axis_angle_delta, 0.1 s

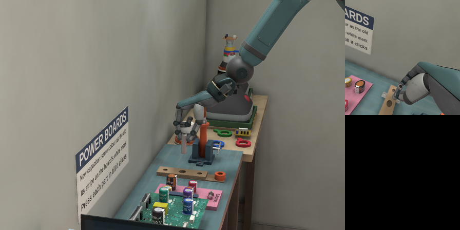R 642 -43 114, 23 27 -93, 86 -51 6, 3, tips 15 33 124, 16 59 125, 7 44 68. Camera 935 1420 657, -17 -94 -31, -99 17 2

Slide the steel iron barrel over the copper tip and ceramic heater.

position: -1.2 -1.6 4.9; rotation: 0.00 0.00 -1.00 1.5; gripper: 0.0; thumb: 0.0 0.5 -0.2; index: 0.0 -0.6 -0.2; middle: 0.0 0.0 -0.3
